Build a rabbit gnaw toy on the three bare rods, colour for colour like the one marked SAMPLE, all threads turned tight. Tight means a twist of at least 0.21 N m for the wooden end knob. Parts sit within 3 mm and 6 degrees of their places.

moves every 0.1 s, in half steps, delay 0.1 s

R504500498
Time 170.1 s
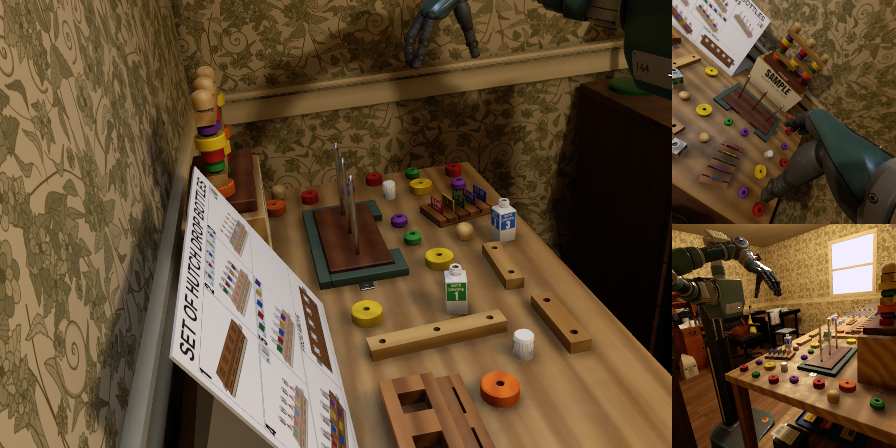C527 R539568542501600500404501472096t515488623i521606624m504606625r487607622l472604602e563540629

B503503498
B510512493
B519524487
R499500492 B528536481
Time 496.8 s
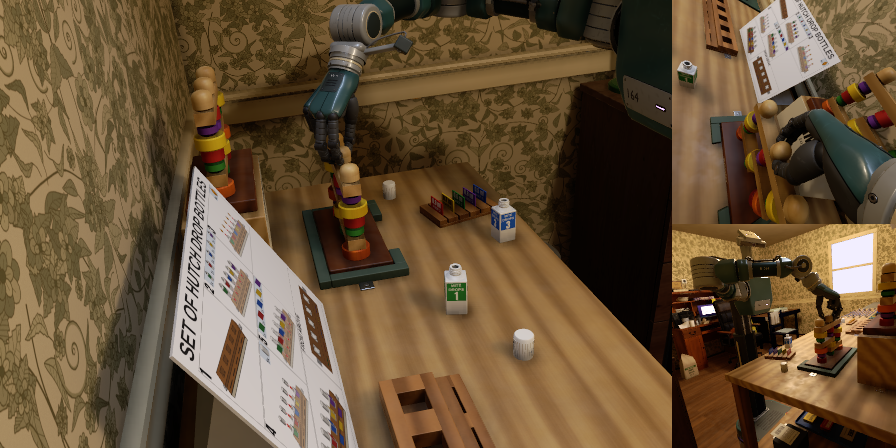C527 R489598508502600501438502421024t514527624i524566625m506566625r490541556l478542551e550544595

R502496497499600502500
R502496497499600502500
R502496497499600502500
R502496497500600500500
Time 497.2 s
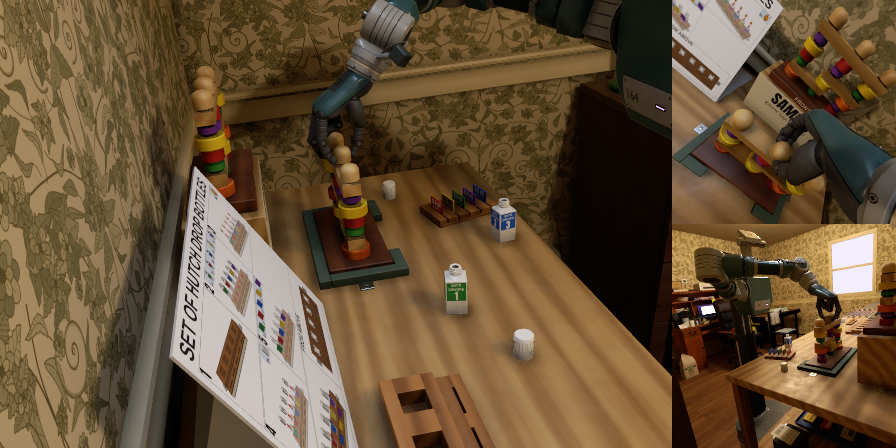C527 R490598508502600499402501479024t514527624i524566625m506566625r490543556l478542551e548539590

R502496497500600500500
R502496497500600500500
R501496498500598500500
R504496498498598499500
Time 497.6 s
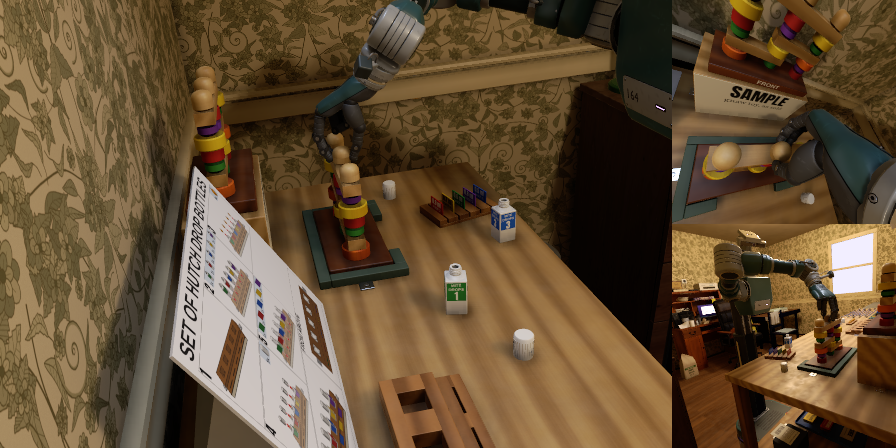C527 R489598508500600498411501546024t514527624i524566625m506566625r490543556l478542551e541537575

R504496498498600499500
R504496498500600500500
R504496498501600498500
R504496498500600497500
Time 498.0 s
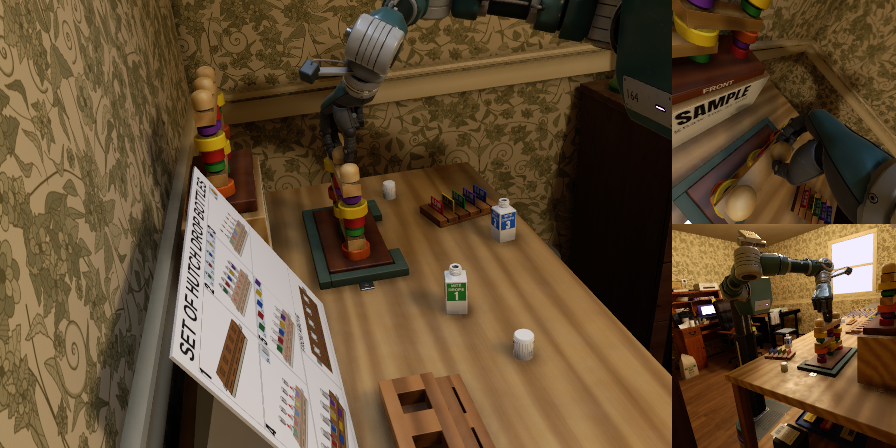C527 R489598508498600497461502592024t514527624i524566625m506566624r490543556l478542551e535540561

R504496498498600499500
R504496498500590500500
R504496498500556500500
hold
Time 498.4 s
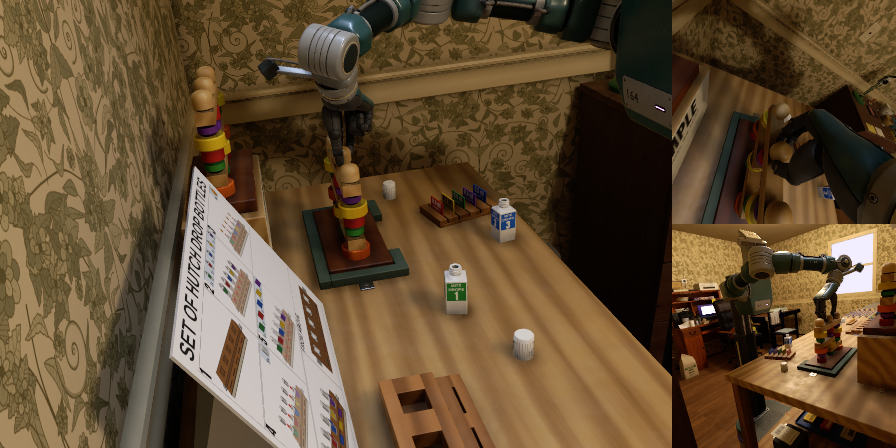C527 R489598508497600499528501596024t515527624i524566625m506566624r490543556l478542551e534537548

R504496498
hold
Rt503513497i499494499m499494498e501490491
R504496498502496501500t501504499i500498499m500498499
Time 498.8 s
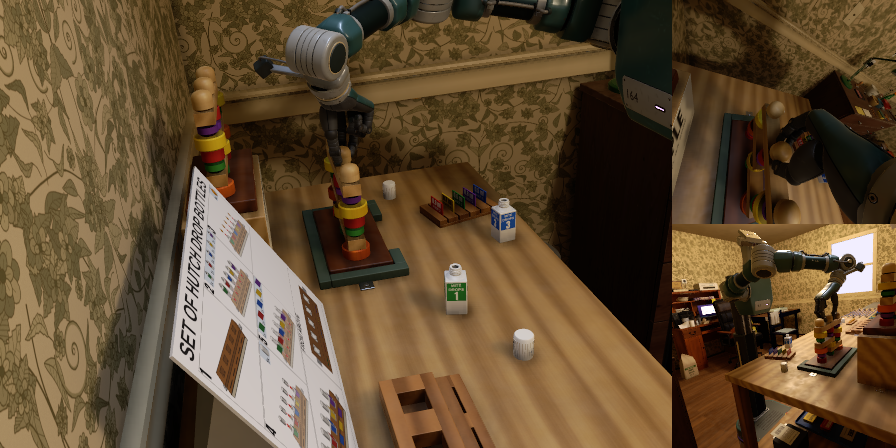C527 R489598508498600500536501593024t515527624i524566625m506566624r490543556l478542551e534536546

R502496497503492500500t500499500i500501500m500501500e504486488
R502496497503486500500t499499500i500501500m500501500
R502496497500474500500t499498500i500502500m500502500e510470497
R503498500500436500500t499498500i500502500m500502500e516452516
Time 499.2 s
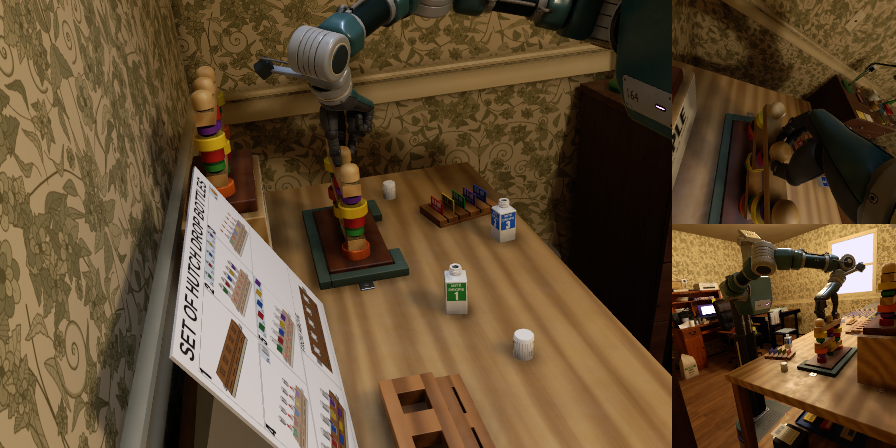C527 R489597508498600501532500595028t515525624i524568625m506568625r490543556l478542551e535534544

R503498500502402501500t500494500i500505500m500506500r500499502l500499501
R504500501502382501500m500507500r500498503l500499503
R503498500500380500500m500504500r500497504l501498506
R502498501501380498500r500499506
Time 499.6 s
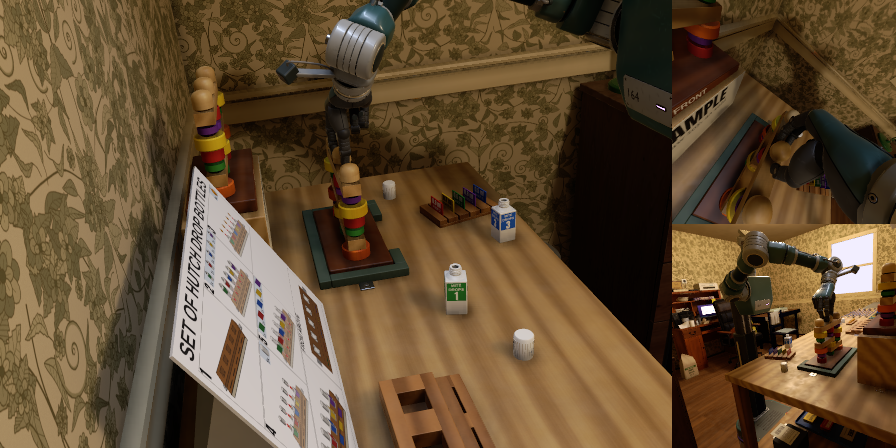C527 R490597508498600499463500593039t515520624i524574625m506575625r490541559l478540553e539524557

R501498498502380501500l500500502e528494599
R502500497502378501500r500500504l500500502
R504498498502380501500e536514607
R503498500502384501500r500500502l501499503
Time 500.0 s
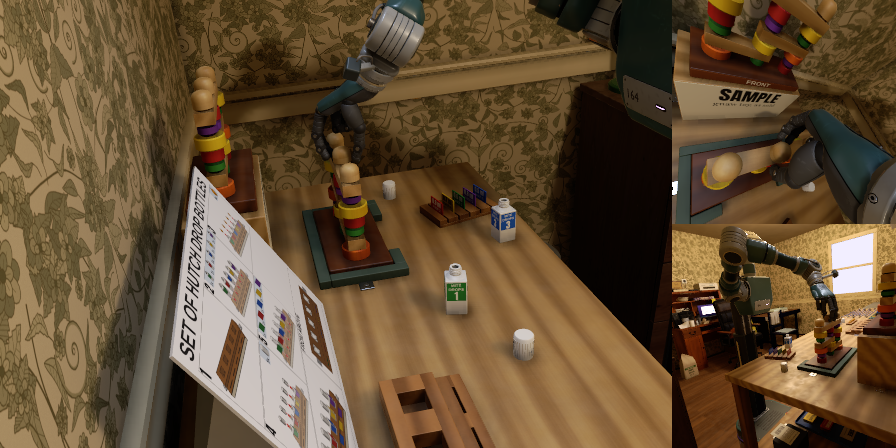C527 R490597508500600499410500543041t515519624i524574625m506575625r490541564l478540557e544524572

R502498501502388501500l500500502e534530586
R500500500500400500500l500500501
R500498500499412502500
R500500497498420499500
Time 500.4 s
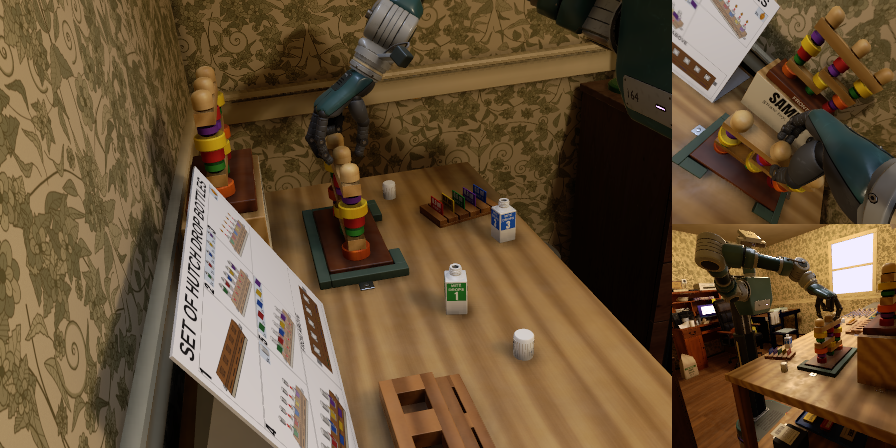C527 R490597508501600500406501467041t515519624i524574625m506575625r490541566l478539559e551529589

R501500498500422500500e504532522
R501500498500424500500
R501498498500424500500e489540502
R501500498500420500500
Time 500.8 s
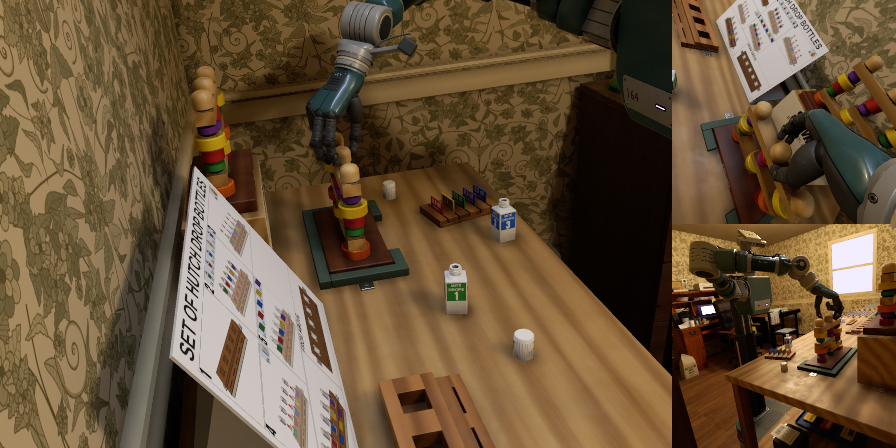C527 R490597508501600500438500422041t515519624i524574625m506575625r490541566l478539559e552535593

R501500498500412500500
R503500500500404500500e463546459
R504500498502394501500
R505498496500384503500e448526411
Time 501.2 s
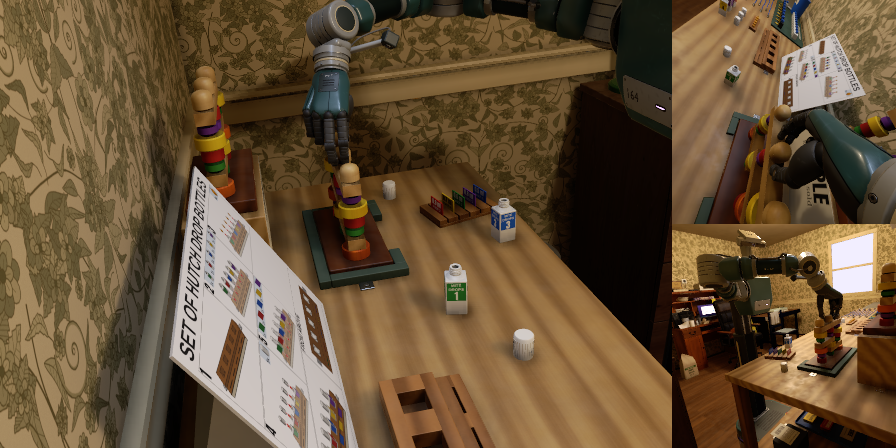C527 R490597509501600500493500400041t515519624i524574625m506575625r490541566l478539559e546544589

R505500496502378501500
R502500497502376501500e452510372
R505500496502378501500
R507498497503388500500
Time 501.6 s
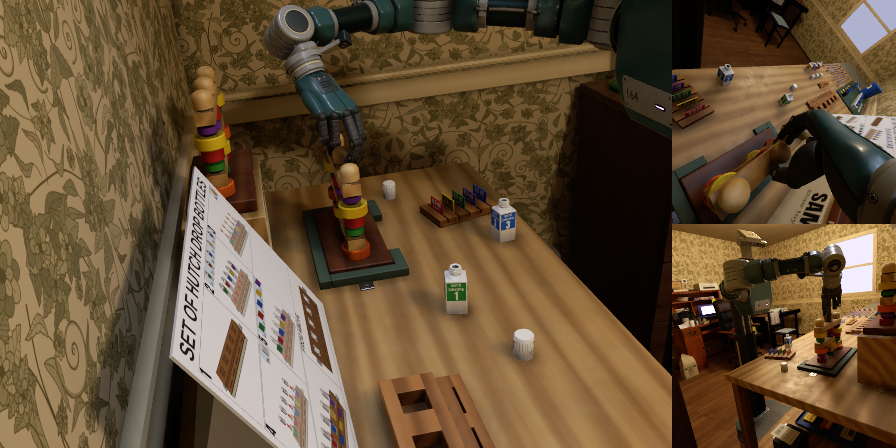C527 R490597508500600499569500427041t515519624i524574625m506575625r490541566l478539559e536549570

R506498499504430501500
R503498500504472501500
R502498504
hold
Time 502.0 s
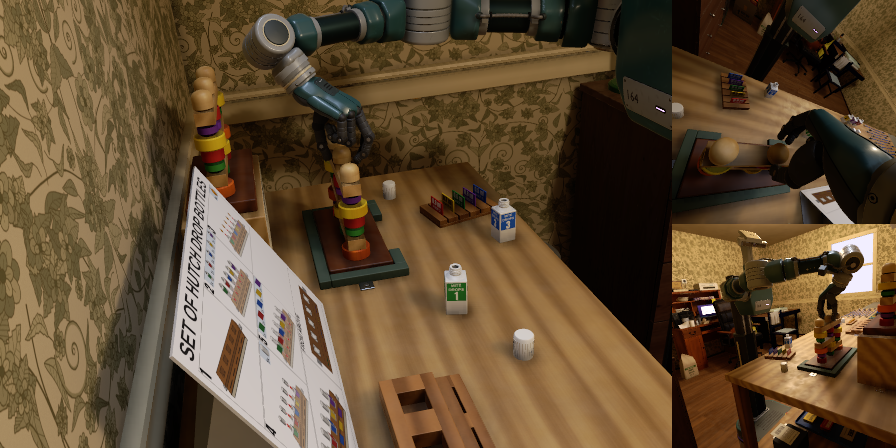C527 R490597508500600499596499471041t515519624i524574625m506575625r490541566l478539559e533549554

hold
hold
R502500497
hold
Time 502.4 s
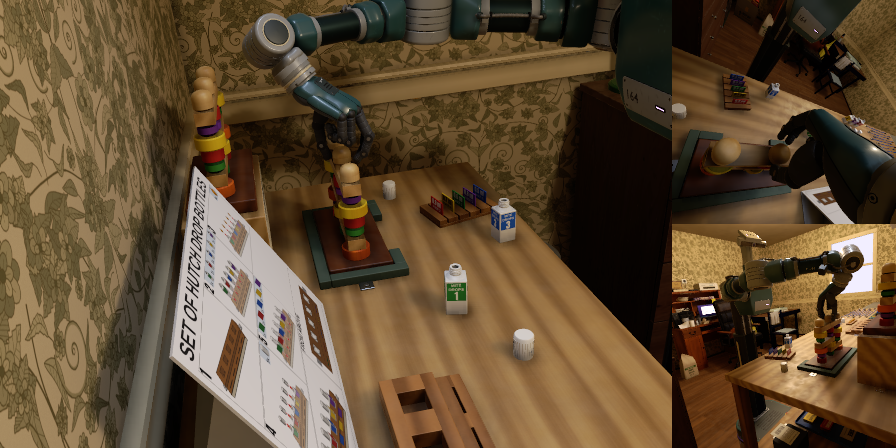C527 R490597508500600500596500471041t515519624i524574625m506575625r490541566l478539559e533549554

hold
Rt500501500i500499500
R504500498500502500500t500506500i500494500m500495501
R503502500500506500500t500512500i500488500m500489500
R504502501500508500500t500511500m500488500
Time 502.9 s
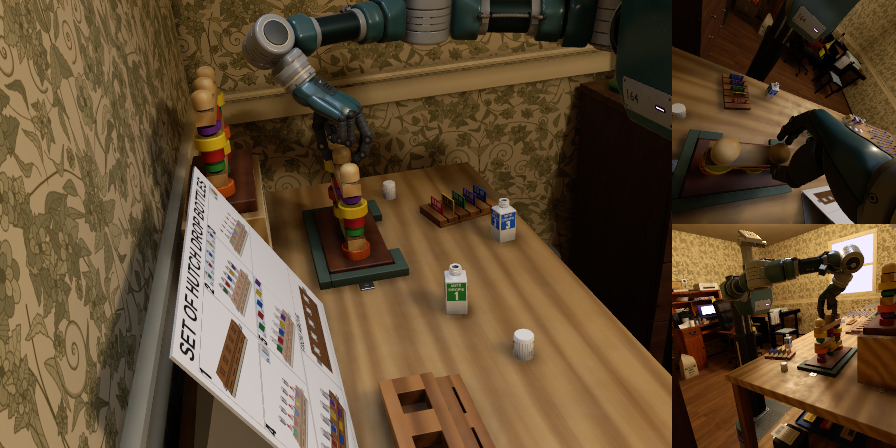C527 R490597508500600500596500471034t515522624i524570625m506572625r490541566l478539559e533549554

R504500501500510500500t501502499i499501499m500502499
R504500498500512500500t502508497i499501498m500503498r500500498l501500498
R504500498500514500500t503516495i499497498m500499498r500500497
R504498498500518500500t502518495i499494499m500495498l501501497
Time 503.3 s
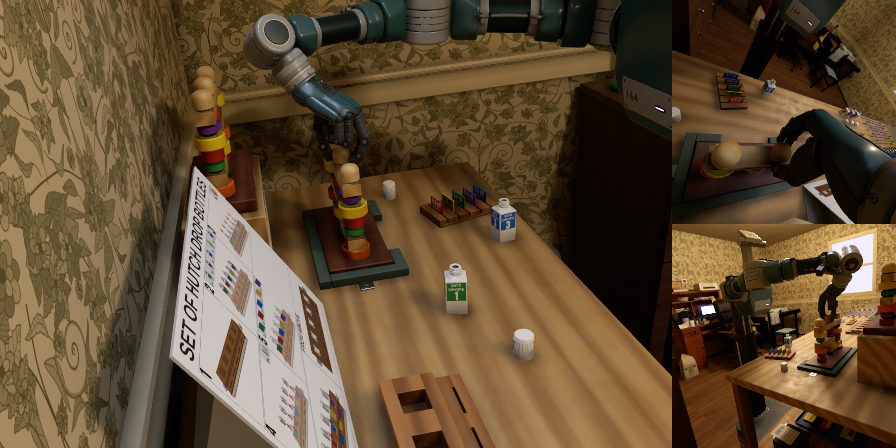C527 R489598508500600500593500463028t514525624i524567624m506569624r490541565l479539558e533550556

R506498499499524502500t502518495i499491498m500493498r500500497
R504498498499544502500r500500497l500500498
R504498498500572500500i499491498m500494499r500500497l500500498
R504496498500592500500t504518495r500500497l500500498
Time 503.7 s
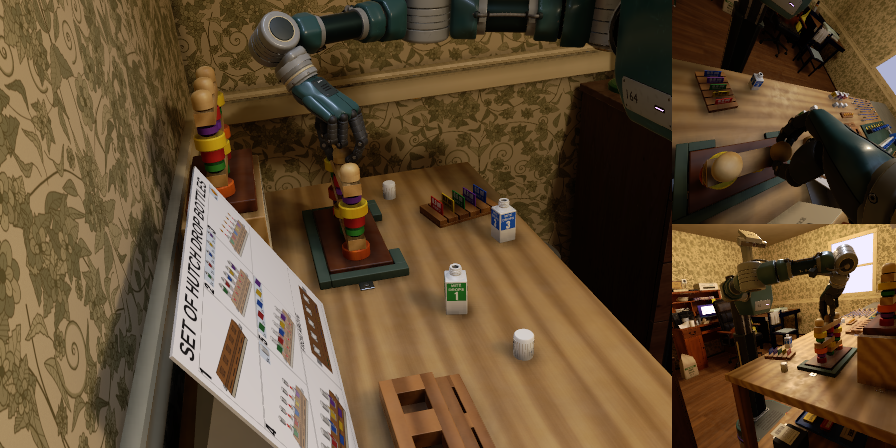C527 R489598508500600500582500442025t513527623i524566624m506566623r490540561l479540555e534550562

R503496500498600499500l500501498
R503496500497600500500r500501497l500501498
R503496500500600500500
R504496498500600500500
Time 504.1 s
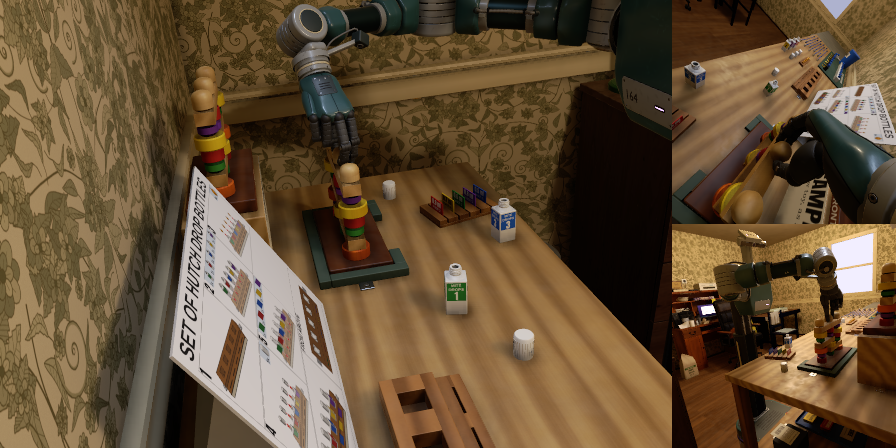C527 R489598508501600501527501404024t513527624i524566625m506566624r490541558l479541553e540552580

R502496497500600500500r499501499l500501498
R503496500499600502500
R504498498499600502500
R502496497499600502500t505517495i498491497r500501499
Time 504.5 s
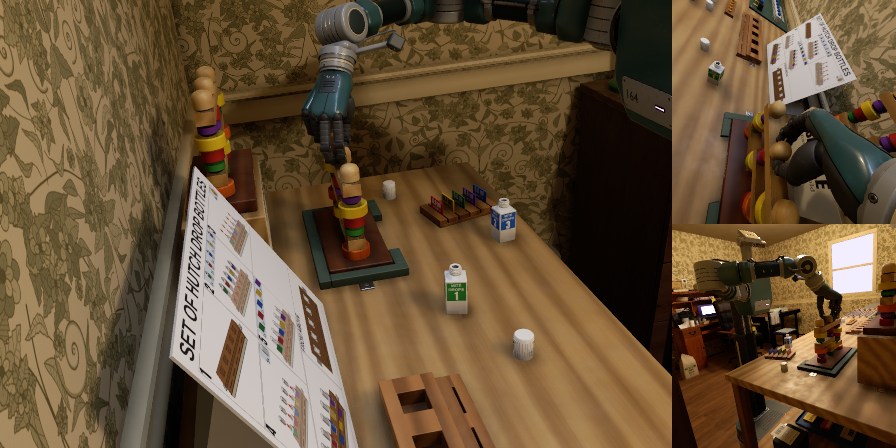C527 R489598509502600501451501413024t514527624i524566625m506567624r490542557l478542551e550546594

R502496497500600500500
R502496497500600500500
R502496497499600502500
R502496497499600502500
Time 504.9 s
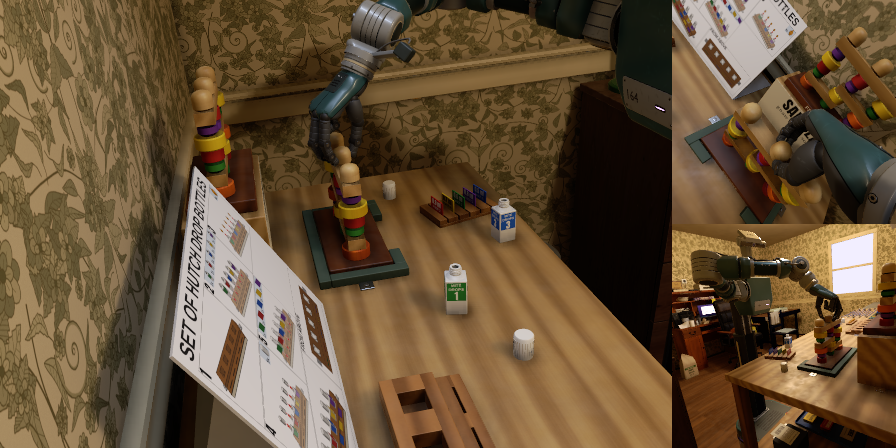C527 R490598509502600499407502464025t515527624i524567625m506566624r490543556l478542550e549540592

R502496497499600502500
R501496496500600500500
R501496496500600500500
R502496497500600500500
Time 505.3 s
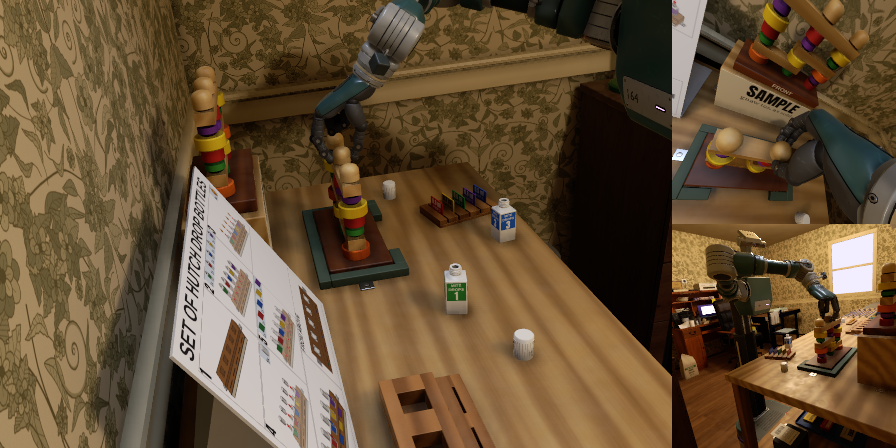C527 R489598509501600497405502532025t515527624i524566625m506566624r490543556l478542550e542537579

R502496497499600502500
R501494498500600500500
R501496498500600500500
R502496497500600500500
